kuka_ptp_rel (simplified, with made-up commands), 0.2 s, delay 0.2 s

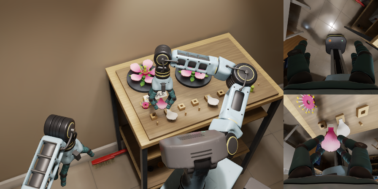R joints -35 103 50 109 -59 101 -8, 370 -326 121, -18 22 -96, -76 -65 -1, 31, tips 19 -23 131, 19 24 131, -19 24 131, -19 -24 131. L joints 115 35 -86 99 -66 104 -22, 426 108 188, 0 0 -100, 0 -100 0, 112, tips 19 66 131, 19 -66 131, -19 -66 131, -19 66 131. Torso joints 572. Base. Camera -63 353 1132, 40 -51 -76, -79 -61 -1

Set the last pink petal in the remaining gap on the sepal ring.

R: PTP_REL {A1 2.68, A2 -5.15, A3 0.09, A4 -2.28, A5 -4.26, A6 1.34, A7 10.97}
R: GRIP(15.5)
